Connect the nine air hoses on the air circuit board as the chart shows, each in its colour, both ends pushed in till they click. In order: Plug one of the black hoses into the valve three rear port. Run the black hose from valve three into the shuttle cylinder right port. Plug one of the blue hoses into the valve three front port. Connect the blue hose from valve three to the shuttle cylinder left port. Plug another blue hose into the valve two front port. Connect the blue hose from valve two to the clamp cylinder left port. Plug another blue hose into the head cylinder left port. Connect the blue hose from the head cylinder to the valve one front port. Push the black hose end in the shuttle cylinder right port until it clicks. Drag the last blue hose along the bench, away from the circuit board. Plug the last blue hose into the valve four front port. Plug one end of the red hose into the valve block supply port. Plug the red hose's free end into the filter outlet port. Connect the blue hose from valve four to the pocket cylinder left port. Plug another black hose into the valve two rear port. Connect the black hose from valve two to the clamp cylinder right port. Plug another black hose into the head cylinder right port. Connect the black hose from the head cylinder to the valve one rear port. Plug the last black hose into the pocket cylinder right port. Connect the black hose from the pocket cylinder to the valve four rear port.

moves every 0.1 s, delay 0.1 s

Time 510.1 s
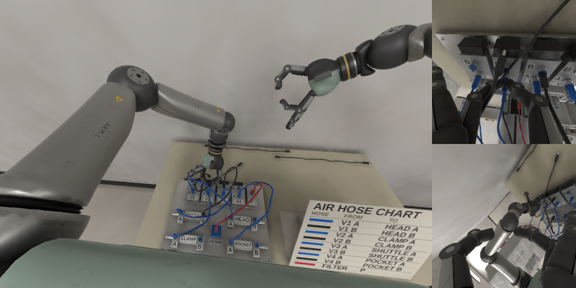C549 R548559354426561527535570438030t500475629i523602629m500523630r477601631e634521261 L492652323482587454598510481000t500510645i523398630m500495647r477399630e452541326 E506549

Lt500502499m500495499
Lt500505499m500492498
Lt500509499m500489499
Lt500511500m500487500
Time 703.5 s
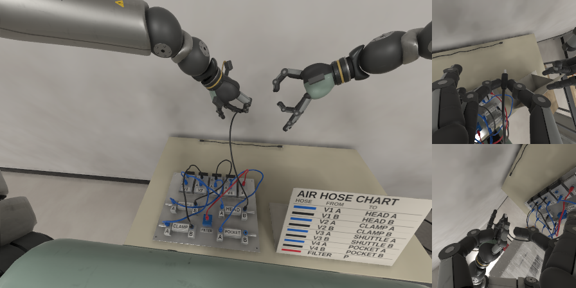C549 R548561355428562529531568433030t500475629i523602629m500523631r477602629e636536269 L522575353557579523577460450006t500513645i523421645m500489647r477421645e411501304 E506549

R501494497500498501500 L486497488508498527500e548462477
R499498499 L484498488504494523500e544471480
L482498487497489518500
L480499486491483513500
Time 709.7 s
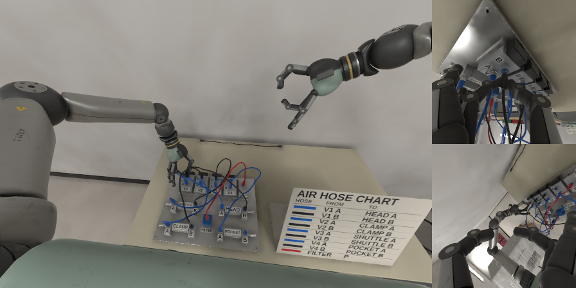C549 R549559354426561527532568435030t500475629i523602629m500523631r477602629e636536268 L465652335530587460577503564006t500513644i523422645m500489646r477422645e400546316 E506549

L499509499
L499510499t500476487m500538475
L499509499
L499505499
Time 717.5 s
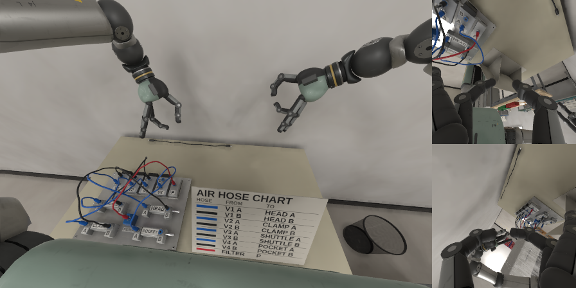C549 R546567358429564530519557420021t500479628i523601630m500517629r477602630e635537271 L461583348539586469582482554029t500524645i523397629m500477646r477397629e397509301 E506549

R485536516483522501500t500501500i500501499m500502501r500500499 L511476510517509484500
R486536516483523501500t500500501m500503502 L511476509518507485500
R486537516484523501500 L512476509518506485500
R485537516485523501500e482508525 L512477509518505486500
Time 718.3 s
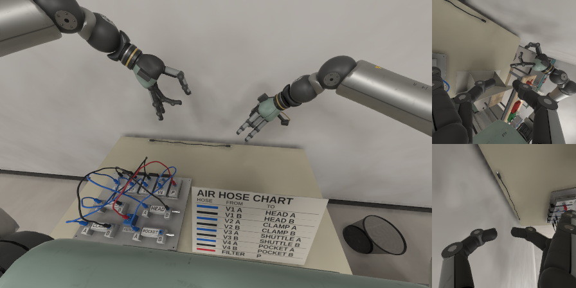C549 R535598372449578537460516410022t500480629i523599632m500519630r477598633e622544290 L472564357569572501571432516030t500525645i523397629m500477646r477397629e378519289 E506549

R486538517490525500500 L507487505512500492500
R485539517491525500500i500504496 L505491502507500495500
R484541518492526500500i500502498 L503495500504500498500
R484540519493526500500r500502498
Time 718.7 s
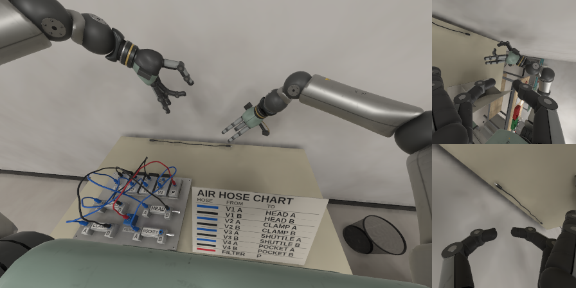C549 R527618382464584540426500433022t500480629i523602630m500519630r477601631e610551301 L475558361578562513562422501030t500525645i523397629m500477646r477397629e374524286 E506549

R484541519494526501500
R484542519496527501500
R486542517498525500500r500502498e457522515
R487542515499522500500r500503497e459521511
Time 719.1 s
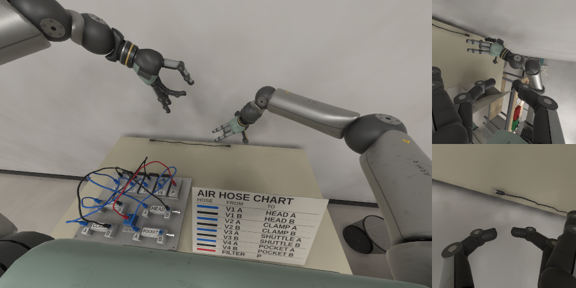C549 R521635389478588543407495463022t500480629i523603629m500519630r477601631e593560310 L475558360578561514562421501030t500525645i523397629m500477646r477397629e373524285 E506549

R491540511500516501500
R494536506500510501500
R499525503501505500500
R501515500
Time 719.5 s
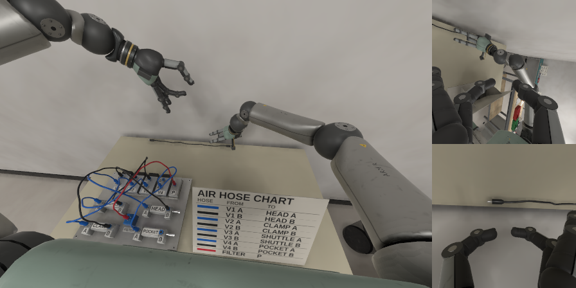C549 R517654395489589545401494488022t500480629i523603629m500519630r477601631e579569312 L476558360578561514562421501030t500525645i523397629m500477646r477397629e374524285 E506549

R501507498
R501501498
hold
hold
hold
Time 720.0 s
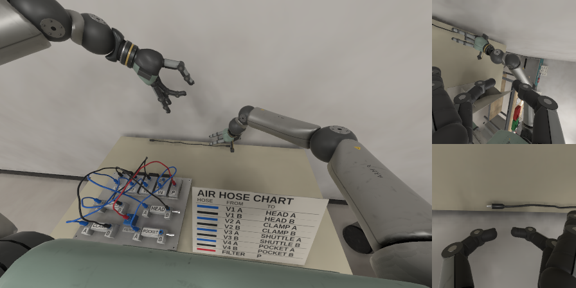C549 R517657395489588546401494488022t500480629i523603629m500519630r477601631e577572312 L476558360578561514562421501030t500525645i523397629m500477646r477397629e374524285 E506549

hold
R503498499 L503500498
L504500498
hold
hold
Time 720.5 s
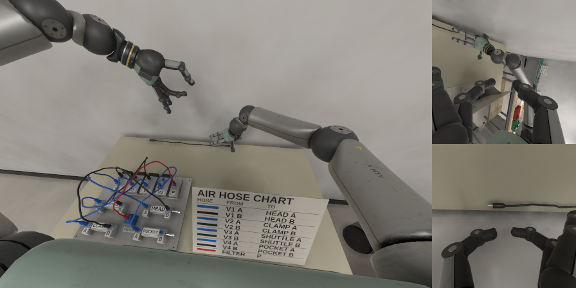C549 R517657395489588546401494488022t500480629i523603629m500519630r477601631e578572312 L476558360578561514562421501030t500525645i523397629m500477646r477397629e374524286 E506549

hold
R500504501500499500500
R500510504
R499516508500499500500
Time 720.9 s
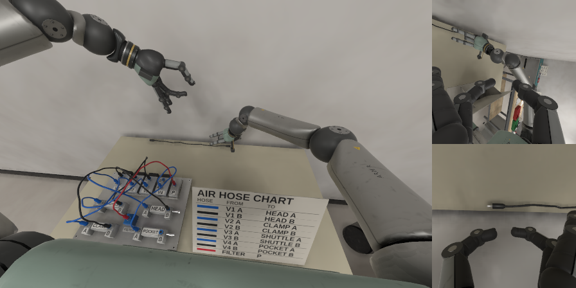C549 R517658396489588546401494488022t500480629i523603629m500519630r477601631e577572312 L476558360578561514562421501030t500525645i523397629m500477646r477397629e374524286 E506549

R498520510
R499521509500499500500
R499519507
R500517503501499501500
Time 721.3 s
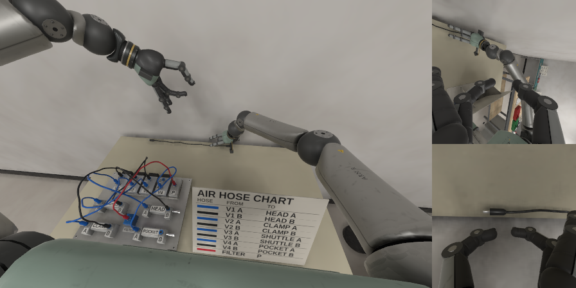C549 R516667400489589545401494486022t500480629i523603629m500519630r477601631e570576312 L476558360578561514562421501030t500525645i523397629m500477646r477397629e374524285 E506549

R500513500
R502510499
R501508498500500500500
R500504494
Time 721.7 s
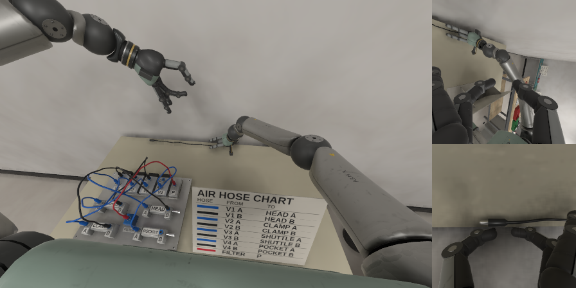C549 R516673401488588546401494486022t500480629i523603629m500519630r477601631e566580311 L476558360578561514562421501030t500525645i523397629m500477646r477397629e374524286 E506549

R499501489
R500499482
R500499477
R499499475e516499498
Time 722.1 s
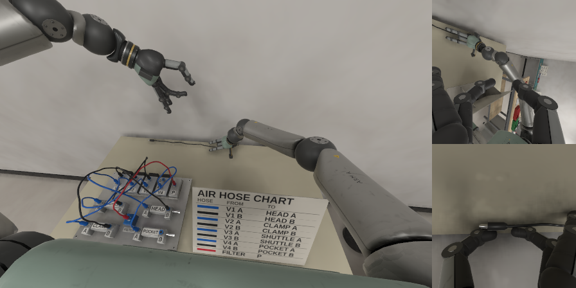C549 R516674396488588546401494486022t500480629i523603629m500519630r477601631e570581311 L476558360578561514562421501030t500525645i523397629m500477646r477397629e374524285 E506549

R499499476
R499499477
R498498479
R499492486
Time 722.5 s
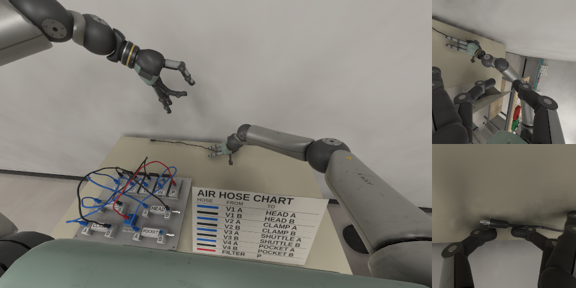C549 R515674386488588546401494486022t500480629i523603629m500519631r477601631e578581309 L476558360578561514562421501030t500525645i523397629m500477646r477397629e374524286 E506549

R500484493
R501473498
R501465500
R501465500
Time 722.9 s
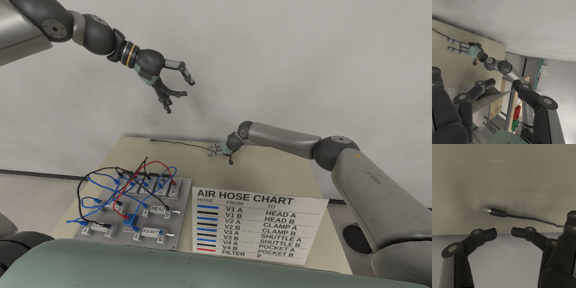C549 R514665384488588546401493486022t500480629i523603629m500519631r477601631e582578309 L476558360578561514562421501030t500525645i523397629m500477646r477397629e374524286 E506549

R501474499
R501486499
hold
R501499499
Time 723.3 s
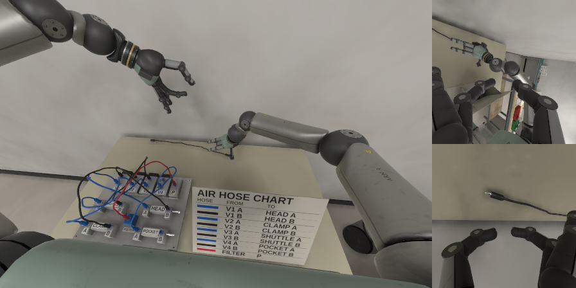C549 R514656384488588546401493486022t500480629i523603629m500519630r477601631e584573310 L476558360578561514562421501030t500525645i523397629m500477646r477397629e374524286 E506549

hold
L501499498499500500500
R501498498499497498500 L501499498497498499500
R501497498497494497500 L501499499494495499500
R502496498495490495500 L501499499488490498500
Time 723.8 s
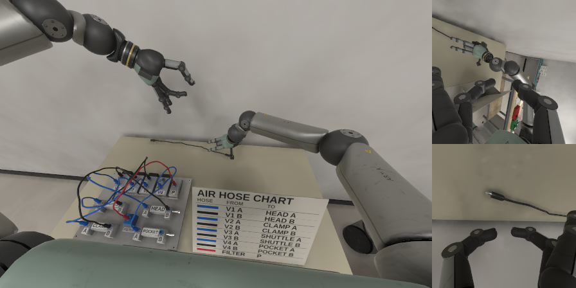C549 R514656384488589545401495484022t500480629i523603629m500519631r477601631e583573310 L476558360578561513561421503030t500525645i523397629m500477646r477397629e374524286 E506549

R503495497493485493500 L501499498483486497500
R503493497492481491500e481480509 L501499498480484497500
R503493496490479491500e475480509 L501499498478483496500e503500503
R503492497490478491500 L501499499477482496500
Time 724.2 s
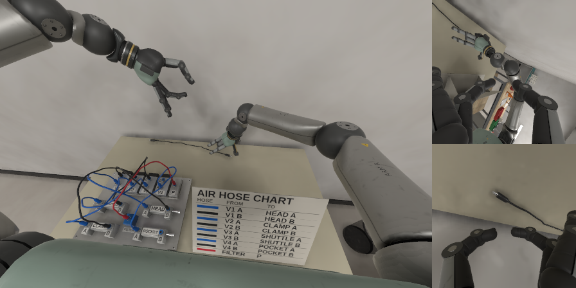C549 R515655383489594534407502464022t500480629i523603629m500519631r477601631e578567313 L476558360578561514555423533030t500525645i523397629m500477646r477397629e373525286 E506549

R503492496490478491500 L500499499478482496500
R503492496491478492500 L501499498478483496500
R503492495491477492500 L501498498478483496500
R504491495491477493500 L501499498478483497500
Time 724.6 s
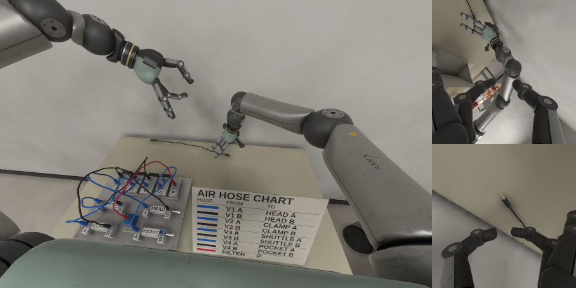C549 R516652381493598517425506434022t500480629i523603629m500519631r477601631e568560316 L476558360578561514536438569030t500525645i523397629m500477646r477397629e373526286 E506549

R504492494492478495500e465487502 L501499498478483497500
R504497494493480496500e468492499 L501499499478483496500
R504502496495483497500 L501500498478483496500
R502511496497488498500 L501500498478482497500
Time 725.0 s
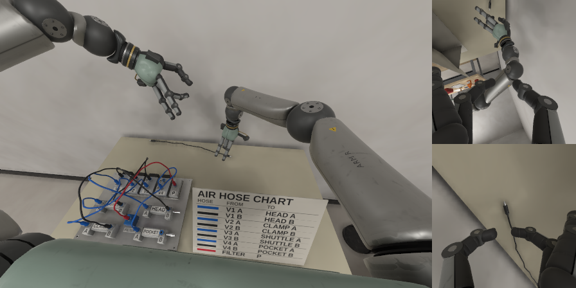C549 R517650379498600503451502413022t500480629i523603629m500519631r477601631e555556316 L476559360578561513512464592030t500525645i523397629m500477646r477397629e374528287 E506549

R502516497499494499500 L501497499479483497500
R502517496499497500500 L501499499478483496500
R502512497 L501499499478483496500e501500502
R501506498 L501499499479483497500
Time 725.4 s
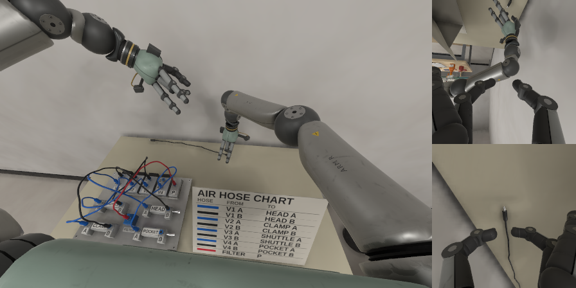C549 R518656379500600500462500407022t500480629i523603629m500519631r477601631e549559315 L476558360578561513486497599030t500525645i523397629m500477646r477397629e374529288 E506549

L501499498479483497500
L501499498478483496500
L501499498478482496500
L501499499478482496500
